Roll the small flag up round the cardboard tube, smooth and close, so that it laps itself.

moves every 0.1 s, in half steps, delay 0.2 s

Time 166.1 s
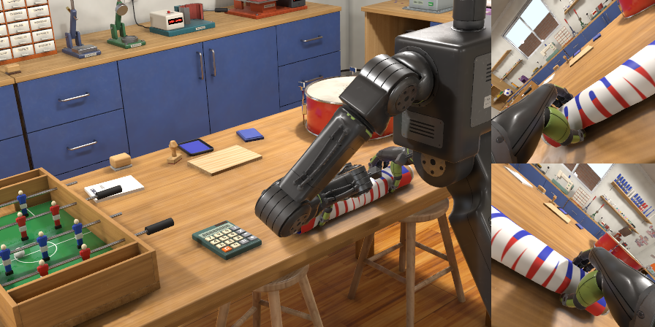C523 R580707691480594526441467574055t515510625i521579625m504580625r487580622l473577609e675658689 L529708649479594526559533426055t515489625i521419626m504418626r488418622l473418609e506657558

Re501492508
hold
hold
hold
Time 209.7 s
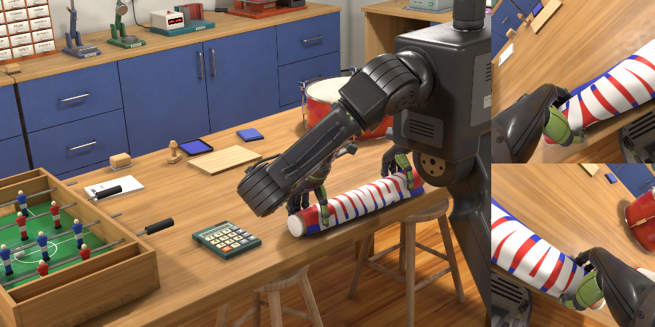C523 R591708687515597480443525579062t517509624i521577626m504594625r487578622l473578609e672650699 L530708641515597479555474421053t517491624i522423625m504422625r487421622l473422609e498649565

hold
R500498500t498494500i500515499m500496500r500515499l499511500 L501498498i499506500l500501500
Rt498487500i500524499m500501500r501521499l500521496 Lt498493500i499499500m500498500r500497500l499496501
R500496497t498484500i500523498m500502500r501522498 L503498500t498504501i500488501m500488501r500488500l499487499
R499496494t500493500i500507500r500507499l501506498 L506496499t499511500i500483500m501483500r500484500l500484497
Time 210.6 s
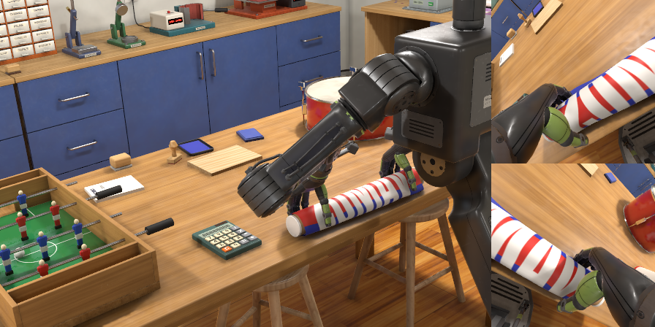C523 R591708686515597480444525579085t515496624i521597625m504595625r488598621l473596606e672650699 L531708641515597479555475421081t515501625i521405626m504405625r487405622l473405607e498650565

R506496492519500512500 L505494494520500513500
R506498492522500514500 L505498494523500516500l500500501
R506498492522500517500e518504486 L503500492522500517500
R505498494524500518500 L505500494522500517500l500499500
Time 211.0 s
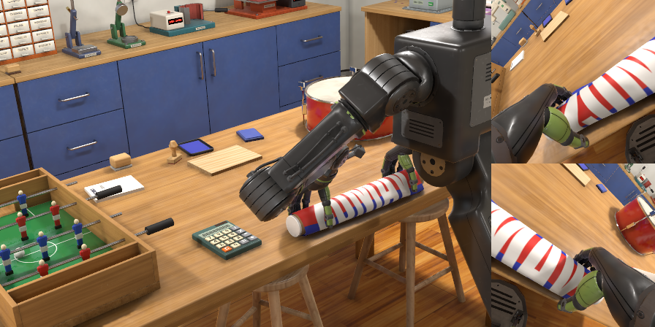C523 R592707686507599490443512581083t515498624i521596625m504596625r488597621l473593608e674651697 L531707641507599490557488419083t515503625i521404626m504404625r487403621l472404606e499650561

R505500494525502517500 L505500494525500517500
R504500495525502517500 L505500494525500517500
R502498494522500517500 L504500495525500517500
R501500496521500516500 L504500495522500517500e512504481
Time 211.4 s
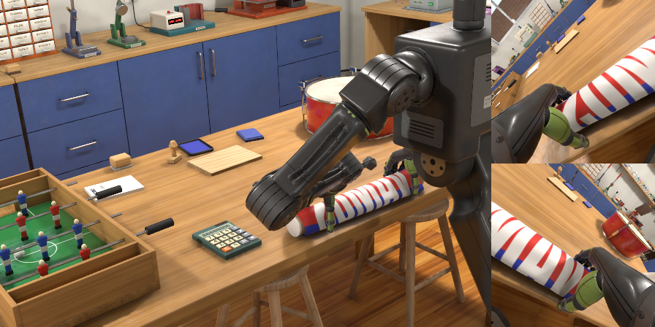C523 R592707685494599509443490582083t515498624i521595625m504596625r488597621l473593608e678653693 L531707640494599508557510419083t515503625i521404626m504404625r487403621l472403606e502652555

R502500497515500509500 L502498497513500510500
hold
hold
hold
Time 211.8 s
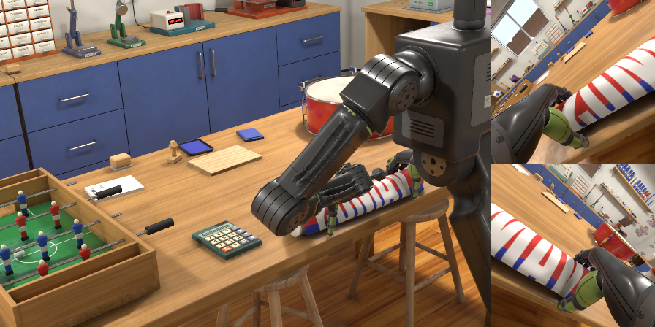C523 R592707685485597522445474579083t515498624i521595625m504596625r488597621l473593608e681655689 L532707640485597521556525421083t515503625i521404626m504404625r487403621l472403606e505653551

hold
hold
R499500502t500512500i500488500m500488500r500487500l499487502 L499500502t500489500i500511500m500512500r500513500l500508503
R498502503 L498502503
R496502505t500512500i500489500m500488500r500488500l500488500 L499502504t500490500i500510500m500512500r500513500l500508502
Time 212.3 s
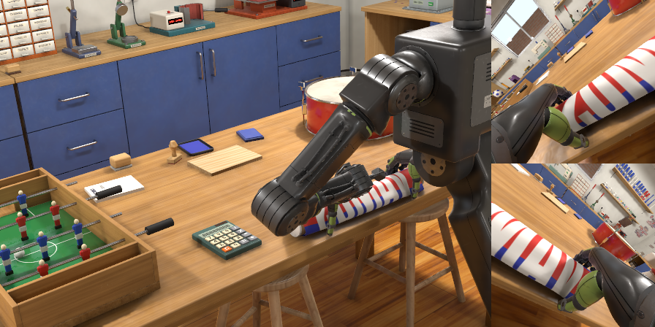C523 R592707685485597521445474579082t515498624i521595625m504595625r488596621l473593608e681655689 L531707640485597521556525421082t515502625i521405626m504405625r487404621l472403606e505653551

R499502504t500511500i500489500m500488500r500489500l500497499 L499500504t500491500i500510500m500512500r500512500l500514501
R499500504t500506500i500498500m500497500r500495500 L498500503t500491500i500510500m500505500r500505500
R499500504i500499500r500495500l500498500 L499500502t500491500i500504500m500506500r501505500l500504500
R498502503t501511499i500497499m500499499l500497501 L499500502t500500499m500501499r501507500l500504500
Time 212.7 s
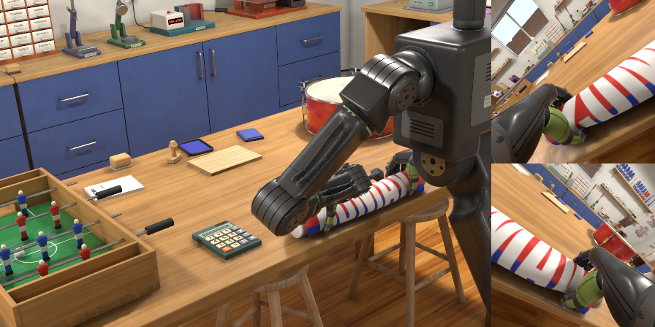C523 R591707686485597521444474579056t515509625i521580626m504580626r488580622l472581609e681655689 L531708641485597521556525421056t515491625i521420626m504420626r487420622l473419609e505653552

R498502503t501514499i500494499m500497499r500495500 L498500503t500495499i500504499m500503499l500505500
R499500504r500498500l500497500 Lt500489499i500507499m500504499r500507500
R498500506m500497500 L498500503t500486500i500507499m500504500r500502500l500504500
R497500508 L498498503r500502499l500504500
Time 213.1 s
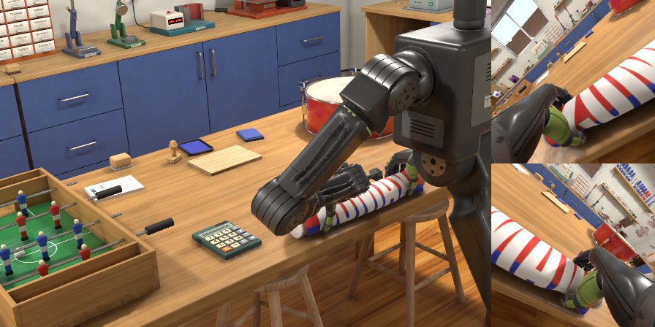C523 R591708686485597521444474579055t515509624i521579625m504580625r488580622l472580609e680655689 L530708642485597520556525421055t515493624i521423625m504423625r488423622l472423609e505653552

R497498508i499495500 L498498503t500485499m500504499
Rt501515499 L498498503i500506499
R498498503 L498498503l500501500
R499498502 Li500506499r500501500
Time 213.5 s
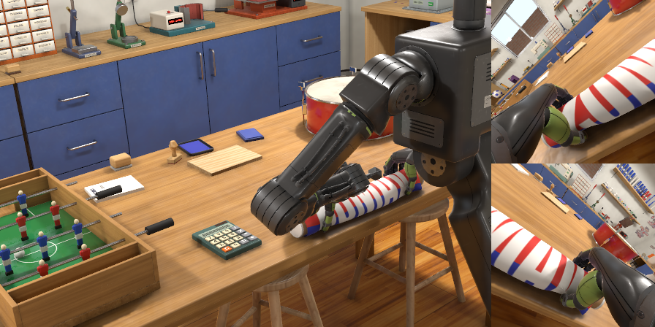C523 R590707688485597521444474579055t515509624i521578625m504579625r488580622l472580609e680654690 L530708642485597520556525421054t516493624i521424625m504424625r487423621l472424609e504653552

R500498500497502500500 L500500500500500500500
R499500504489502494500 L498500503492500494500
R497502508483500486500 L495500506483500486500
R494502511476500482500r500498500e478488528 L493500509476500482500i500507499
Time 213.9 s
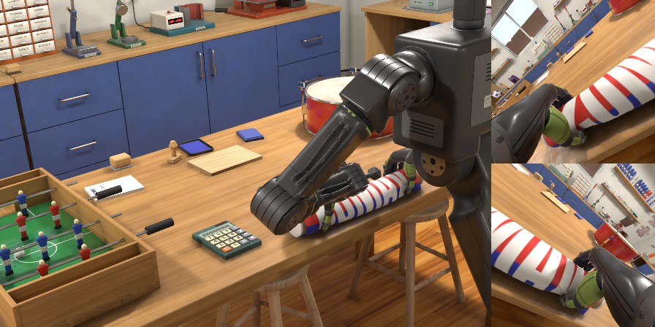C523 R590707688486597520444476579055t514509624i521578625m504579625r488581622l472580609e680654690 L530708643486597519556524421053t516492624i521424625m504424625r487423621l472423609e504653553

R493500512472500481500e474484530 L491500511472498481500t500485499
R493500512470502479500m500497500e473486528 L491500511470498479500
R493500512469502478500 L491498511469500478500
R494502511469500478500 L493498509469500478500
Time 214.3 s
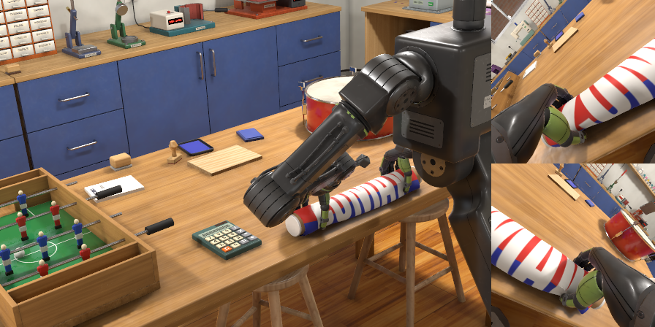C523 R589708690500600501442499581054t515510624i521578625m504579625r488581622l472580609e676652695 L529708644499600500558501418053t516492624i521424625m504424625r487423621l472423609e501651559

R493502509470500479500i500495499m500497499 L493498509472498478500
R494502508475500480500 L494500508475498480500
R496502505479500484500 L497498508479500484500
R499500502488502493500 L499498504487500490500
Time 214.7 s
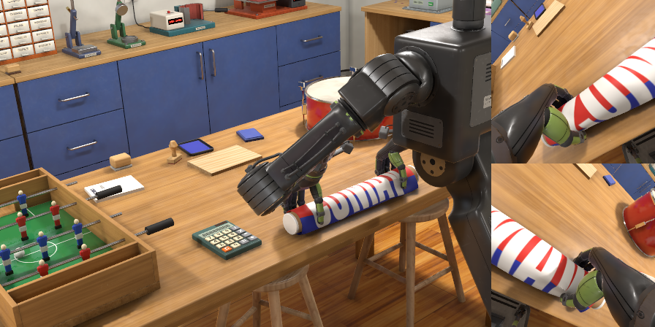C523 R588708691516596478444527578054t515510624i521578625m504579625r488581622l472580609e669649700 L527709646515596478555473421053t515492624i521424625m504424625r487423621l472423609e498650567

R501498498496502499500i500495500 L500496500
hold
R501500498
hold
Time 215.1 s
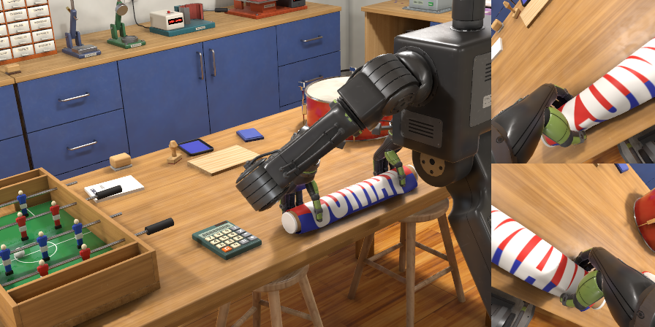C523 R587708692521593470446536576054t515510624i521578625m504579625r487581622l472580609e666649702 L527709647521593470553464423053t515492624i521424625m504424625r487423621l472423609e497649572

Lt500494500i500501500m500500501r500506500l500504500
Lt500490500i500503500m500501500
Lt500485499i500505499m500503499
Lt500483499i500506499r501502499
Lr501502499
Lt500484499i500505500m500502500
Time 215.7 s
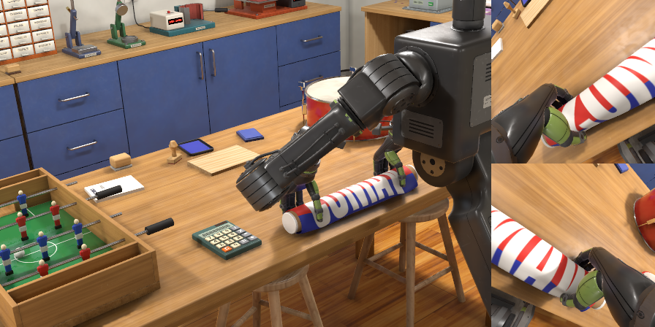C523 R587708692521593470446536576054t515510624i521578625m504579625r487581622l472580609e666649702 L527709647521593471553464423053t515493624i521425625m504425625r487425622l472424609e497649572

R501498498t500508500i500501500m500502500r500502500l500501501 Lt500490500i500499500m500497500r500497500l500498501
Rt500497501i500511501m500511501r500510500l500509500 Lt500501501i500488501m500487501r500487501l500489500
Rt500489500i500517500m500516500r500514500l501513499 Lt500509500i500481500m500481500r500483500l500482498
Rt500486500i500517500m500515500r500512500l500513497 Lt500512500i500481500r500485499
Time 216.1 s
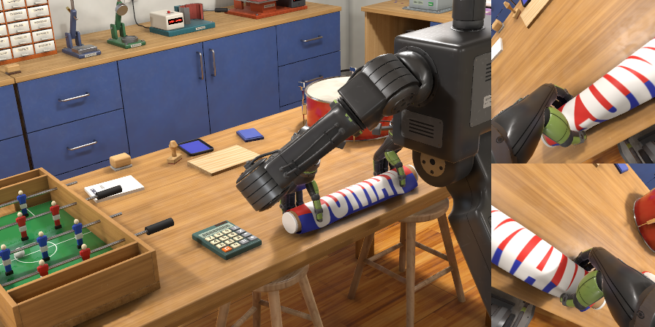C523 R587708692521593470446536576054t515510624i521578625m504579625r487581622l472581609e666649702 L527709646521593471553464423053t515492624i521424625m504424625r488423622l472423609e497649572

Rt500491499i501516498m500513499 Li500483498m500488499
Ri501514498m500511500 Lt500503500i500485498m500491500l500497499
Ri501512498m500509500 Li500487498m500493500r500499500
Ri501510498 Li500488498
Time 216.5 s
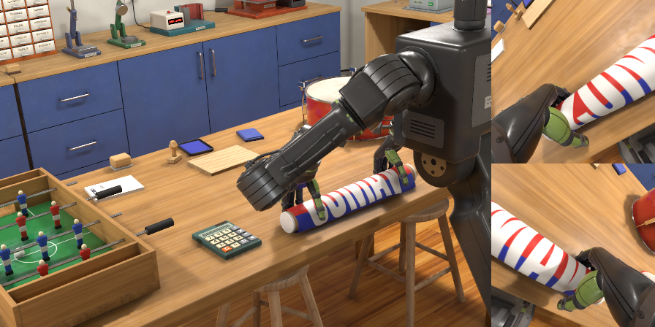C523 R587707691520594471446535577079t515498625i520591626m504593625r487596622l472596607e666649702 L527707646521594472553465423079t515502625i521410626m504407625r488405621l472406607e497649572

R503506500 L498506499
R503504500 L500504497i501492497e496496505
R503502500498500499500 L500502497497500500500
R503500500503500500500i501504499 L500500497500500503500i501495498m500499500
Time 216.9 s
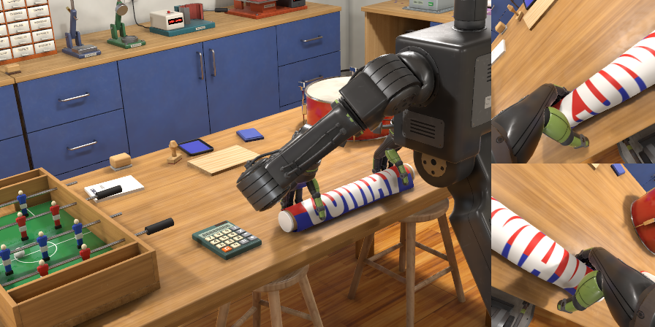C523 R587707691519594472446534577085t515498624i521598625m504597625r487596622l472596606e666649702 L527707647520594472554466423085t515502625i520402626m504402625r487404621l472403606e497649571

R504498495509500505500i500501500m500503501 L502498494508500506500i500499500
R506496492514500511500i500495501 L506496492515500509500i500506502m499500501
R506498492519500515500i499493501m500501500 L507496491521500516500i500507502m500503500
R506500492525500517500m500496500 L509498489524500518500i500506501
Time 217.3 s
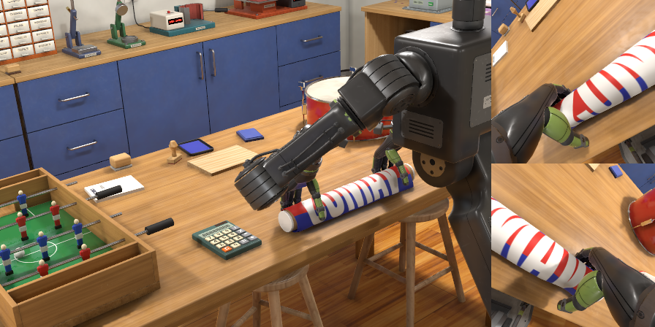C523 R587707692518595475446531578089t515498624i522603624m504600625r487596622l472596606e667649702 L527707646518595474554469422089t515502625i521396623m504401625r487404621l472403606e497649570

R505498494525500517500i500498501m500495500 L506498492525500517500
R503498492521500516500e517502488 L505498494522500514500
R502498494513500510500 L502500497513500510500
hold
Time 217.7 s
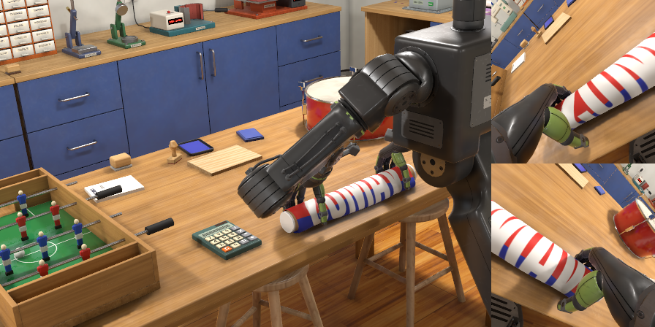C523 R588707691506599492443510582084t515498624i521596625m504598625r487596622l472596606e672650698 L528707645506599491557489419084t515502625i521404625m504403625r487404621l472403606e498650564

R502500501 L501500498
L501498498
hold
hold
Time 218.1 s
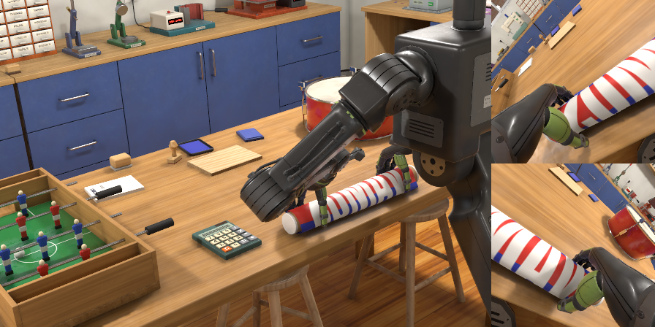C523 R588707691502600497443504582084t515498624i521596626m504596626r487596622l472596606e674650697 L528707645502600497558496418083t515502625i521404625m504404625r487404621l472403606e499650562

hold
hold
R502498497511500509500 L502498497512500507500
R504498495523500516500 L504498495523500516500
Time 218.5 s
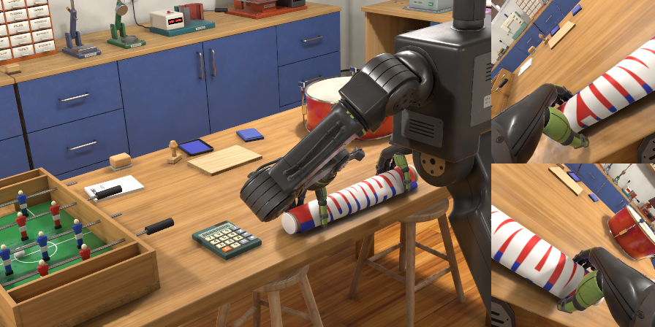C523 R588707691502600497443504582084t515498624i521596626m504596626r487596622l472596606e674650697 L528707645502600497558496418083t515502625i521404625m504404625r487404621l472403606e499650562

R505496494528500519500 L505496494528500522500
R503496492528500522500 L504496495530500523500
R502496494528500522500 L504496495528500519500
R504496495525500517500 L502496494525500517500
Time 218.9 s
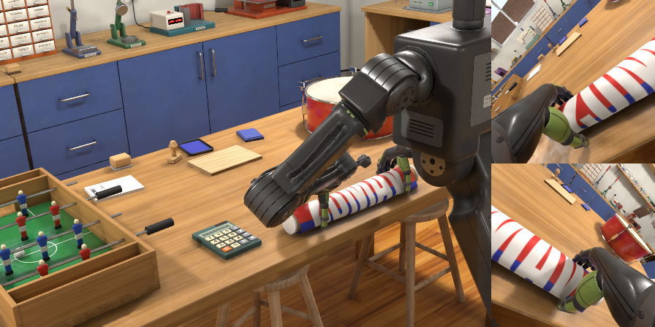C523 R588707691493599511443487581084t515498624i521596626m504596626r487596622l472596606e677652694 L528707645492599511557513419083t515502625i521404625m504404625r487404621l472403606e502652557

R502496497519500512500 L502498497519502512500e507504488
R501498498511500509500 L501500498509502507500
L500498500505500504500
hold
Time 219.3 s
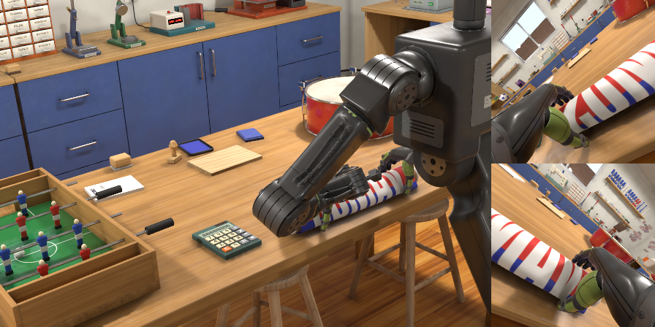C523 R588706691480594529446465576084t515498624i521596626m504596626r487596622l472596606e680655689 L528706645480594529554535423083t515502625i521404625m504404625r487404621l472403606e505654552

hold
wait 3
L500500500
L497500500
hold
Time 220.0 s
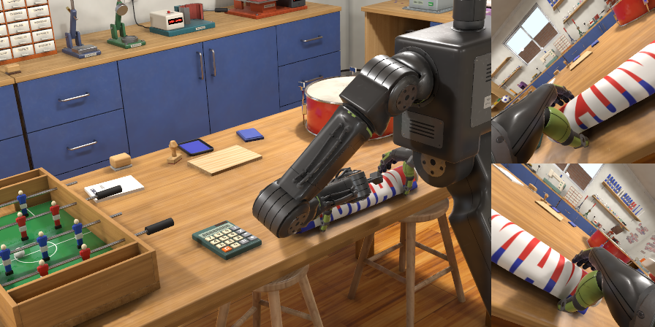C523 R588706691478593530446463576084t515498624i521596626m504596626r487596622l472596606e680655689 L528706645479593531553537424083t515502625i521404625m504404625r487404621l472403606e505654552

L500498500
hold
Rt500507500i500495500m500495500r500495500l500497501 Lt500496499i500508500m500507500r500507500l500504502
R501500498t500513500i500489500m500489500r500489500l500491503 Lt500490499i500514500m500513500r500513500l500509503
R501500498502500501500t500513500i500489500m500488500r500489500 L501500498502500501500t500489499i500514500m500512500r500513500l500510503
R500500500503500502500t500512500i500490500m500488500r500489500l500485501 L501500498503500502500t500488500i500513500m500512500r500512500l500512501
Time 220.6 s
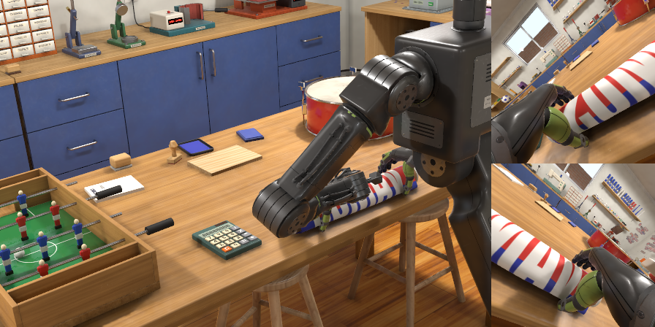C523 R588706691478593530446463576081t515499624i521595626m504595626r487595622l472595607e680655689 L528706645479593530553537424080t515501625i521406625m504405625r488406621l472404607e505654552

R500502500503500502500t500511500i500489500m500488500r500489500e496500502 L501502498503500502500t500487500i500506500m500511500r500505500l500512500
R500502500503500502500t500501500i500500499m500499500r500495499l500497500 L500502500503500502500t500494500i500505500m500505500r500505500l500504500
R500504500503500502500t500507499i500498499m500499499r500499499l500501500 L500504500503500502500t500498500i500501500m500501500r500505500l500502500
R500504500503502502500t501513499i500496500m500498499r500498499 L500504500503500502500t500493500i500503500m500502500
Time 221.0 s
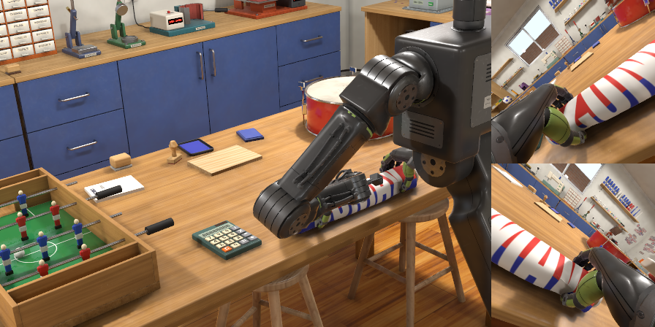C523 R588706691477592532447460575057t515510624i521582626m504582626r487582622l472579609e680655689 L528706645477592532553539425058t515492624i521419625m504419625r487420622l472420609e506654551

R500502500t501514499i500495500r500498500l500499500 L500504500t500488500i500505500m500503500l500502500
R499502502i500494500m500496499r500498500 Lt500485499i500507499m500503499r500502500
R498504503l500498500 L499506502
R496502505 L498504503m500504499l500502500
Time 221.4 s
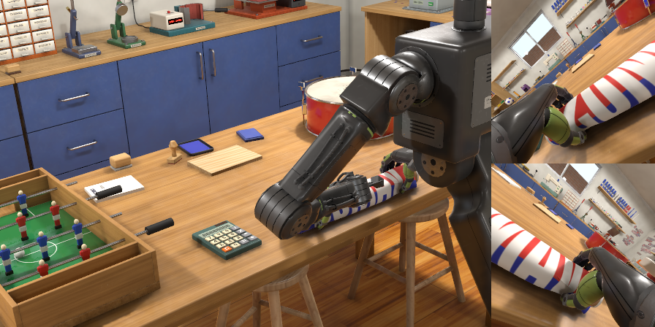C523 R588706691476591534448458574057t515511624i521582625m504583625r487583622l472581609e680656688 L528706645476591534552542426058t515492624i521419625m504420626r487420622l472422609e506654551

R496500505 L496502505r500502500
Rt501514499 L496502505
R496500505500500500500 L496502505
R495500506494500495500 L495502506494500495500
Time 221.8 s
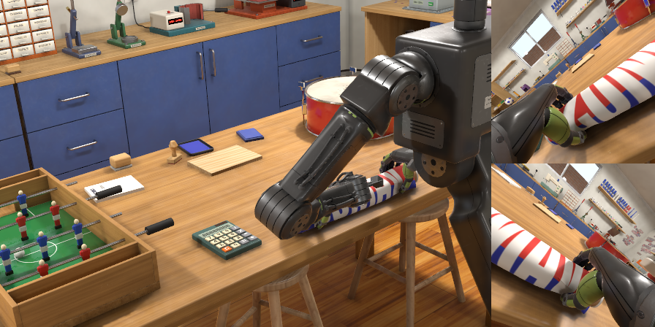C523 R588707691476591534448458574057t515511624i521582625m504582625r487583621l472580609e680656689 L527706646476591534552542426057t515492624i521419625m504420625r487420622l472422609e506654551

R494502508487500490500 L494502508486500489500
R493502512478500486500 L491502511478498486500
R492502514472500481500 L489504514472498481500
R491502515470500479500 L488504516469500478500e476484537
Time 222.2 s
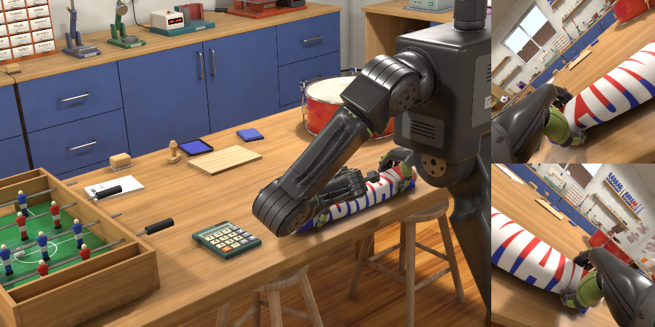C523 R587707692481594528446466577057t515511624i521582625m504582625r487583621l472580609e679655690 L527706647481594528554534423057t515492624i521420625m504420625r487420622l472422609e505654553

R491504515469500478500 L489504514470500477500e475482539
R492504514470500477500 L490506513470498477500
R492504514470500477500 L490506513469498478500
R492506514469500478500e469484527 L491506511469500478500
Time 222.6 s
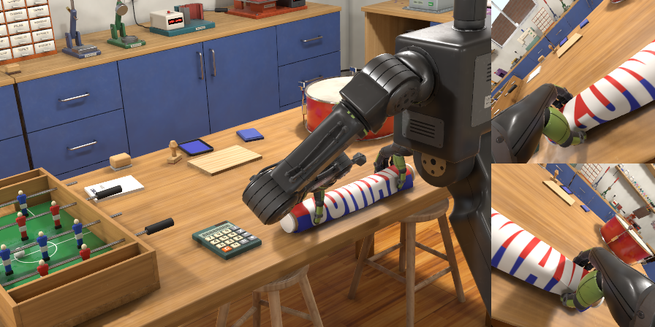C523 R586707694496600506443493582056t515511624i521582625m504582625r487583621l472580609e675652696 L525707649496600506557507418057t515492624i521420625m504420625r487420622l472422609e500651560

R492504514470500479500e468484525 L491506511469500478500
R493504512470500479500e467486523 L491506511470500479500
R493504512470500479500 L493506509472500478500
R494504511474500482500 L494504508475498480500
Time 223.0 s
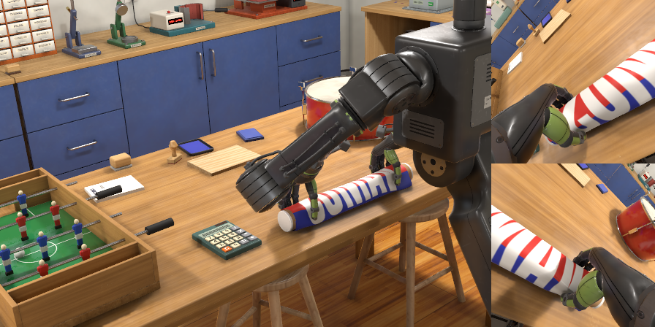C523 R584707696512598484443520580056t515510624i521581625m504582625r487582621l472580609e668649701 L524707651511598483556479420057t515493624i521420625m504420625r487420622l472423609e497649569

R495504509481500485500 L497504508481498485500
R496502505491500493500 L499502502489500491500
hold
hold
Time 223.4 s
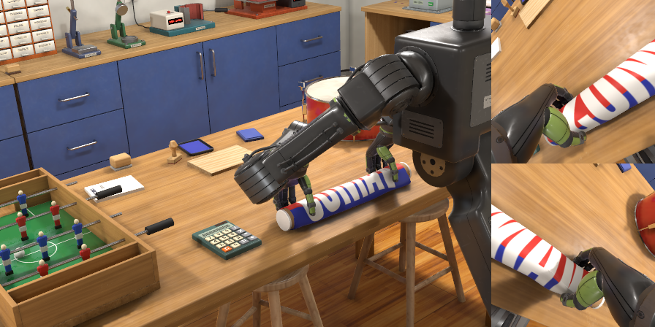C523 R583707697524592467447540575056t515510624i521581625m504581625r487582621l472580609e662647704 L523707652523592467553460425058t515493624i521420625m504421625r487420622l472423609e496648577

R503498500m500497500 L501498498
Rt501510500i500499500m500500501r500501500l500502501 Lt501489500i500502500m500500501r500499500l500497501
R501496498t500500501i500504500m500505500r500505500l500507500 L501496498t500497501i500495501m500494501r500493500l500493501
R501494498t500494500i500508500m500508500r500508500l501508500 L502494497t500503500i500490500m500490500r500490500l500487499
R501494498t500492500i500508500m500507500l500509498 L502494497t500505500i500491500m500491500r500491500l501491499
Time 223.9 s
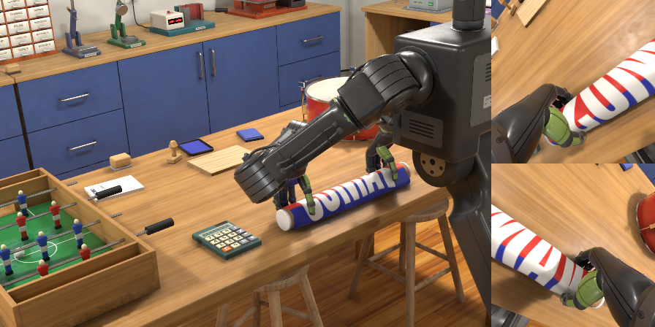C523 R583707697524591467447541574057t515511624i521582625m504583625r487583621l472582610e661647705 L523707652524591466552459425058t515493624i521419625m504419625r487419622l472421610e496648578

R502494497 Ll500495499
L501496498l500497499
hold
L501496498
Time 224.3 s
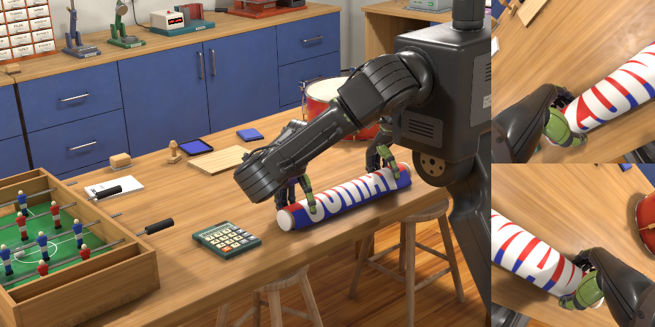C523 R583706697524591467447541575072t515503625i521591625m504590625r487590622l473589609e661647705 L523707652524591466552459426072t515497624i521410625m504409626r487409622l473409609e496648578

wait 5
R502498497
hold
hold
hold
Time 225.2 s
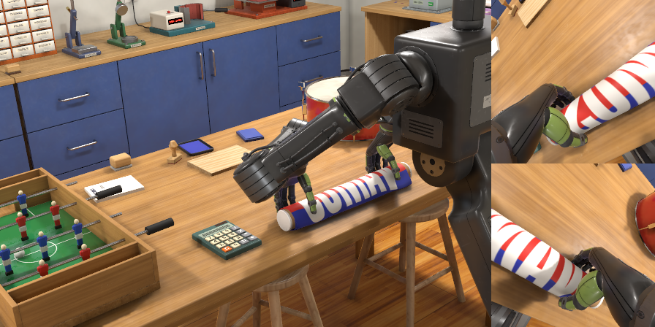C523 R584706697523591467447541575073t515503625i521591625m504590625r487590622l473589609e662647705 L523706652524591466552459425073t515497624i521409625m504409626r487409622l473408608e496647578

R500496500t500493500i500508500m500508500r500508500l500507498 L501496498502500501500t500508500i500492500m500492500r500492500l500494497
R499494502503500502500 L501496498505500504500
R500494500508500506500l499507497 L501496498508500506500
R504496495512502507500l499507497 L504496495509500507500t500501500l499496498
R506496489517500511500 L506494492516500512500
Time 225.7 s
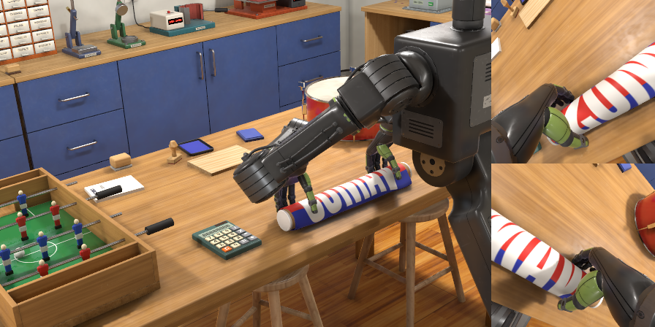C523 R583706697523592468447540575085t515497625i521598626m504596626r487597622l474592608e662647705 L523706652523592468553461425086t515504624i521403625m504403626r487403622l473405607e496647577

R506496489519500515500 L505496491521500516500
R506496492519500515500l499502499 L506496492520500513500
R505498494517500514500 L505498494519500512500
R502498497511500509500 L502500497511500509500
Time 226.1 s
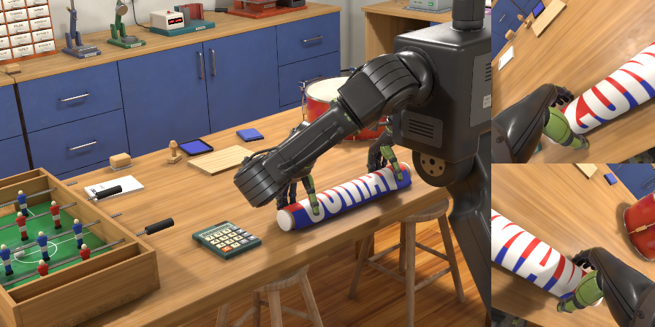C523 R584705696515597479444526579088t515496625i521599625m504598625r487598622l473598606e666647703 L524706651515597478556474421088t515505624i521402625m504401626r487401622l473405607e496648572

L501500498
hold
hold
R501478498 L501474498e489486504
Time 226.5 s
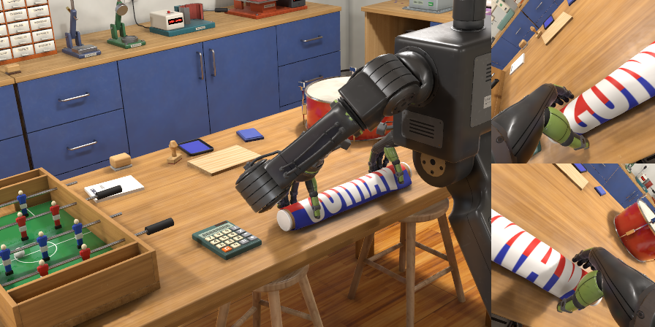C523 R584705696509599487443515581088t515496625i521599625m504598625r487598622l473597606e668648702 L524706651509599487557484419088t515505624i521402625m504401626r487401622l473405607e497649569

R502454497 L502450497
R501438498 L502436497
R504434498 L499430494
R515432497e504470518 L495430481
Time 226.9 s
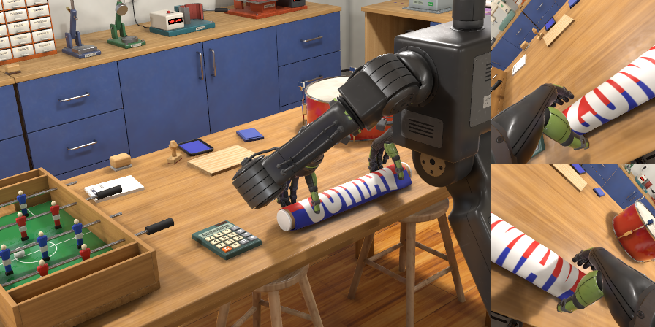C523 R584701696509599487443516581088t515496625i521599625m504598625r487598622l473597606e668647703 L524700651509599487557484419088t515505624i521402625m504401626r487401622l473405607e495646569

R531432493 L488432463
R549434493 L482436445
R560442491 L478444434
R553454493 L481456442
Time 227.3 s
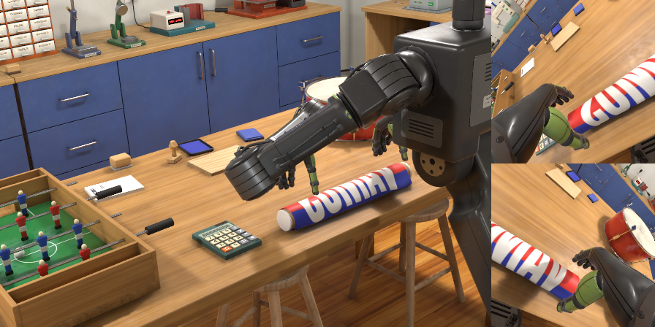C523 R587686696509599487443515581088t515496625i521599625m504598625r487598622l473597606e670641706 L522686647509599487557484419088t515505624i521402625m504401626r487401622l473405607e492640567

R538468494 L488470460
R520484498 L493484479
hold
hold
